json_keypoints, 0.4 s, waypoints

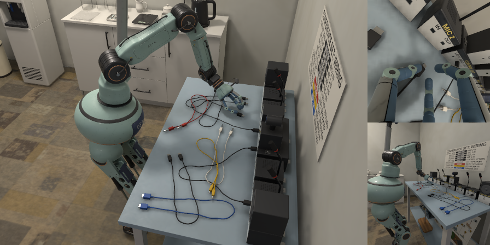R 536 221 46, 75 -32 -58, -7 -91 41, 30, tips 0 -24 146, 19 11 145, -19 11 145. Base. Camera 596 -1158 1027, -20 76 -62, 97 25 0
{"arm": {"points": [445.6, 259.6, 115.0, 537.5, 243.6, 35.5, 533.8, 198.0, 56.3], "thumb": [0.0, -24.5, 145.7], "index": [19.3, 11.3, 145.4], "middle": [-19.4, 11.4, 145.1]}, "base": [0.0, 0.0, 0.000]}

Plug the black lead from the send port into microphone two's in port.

{"arm": {"points": [447.4, 260.1, 92.1, 538.9, 238.2, 15.2, 535.9, 203.7, 31.0], "thumb": [0.0, -20.0, 145.7], "index": [15.4, 9.2, 144.9], "middle": [-15.4, 9.1, 144.9]}}
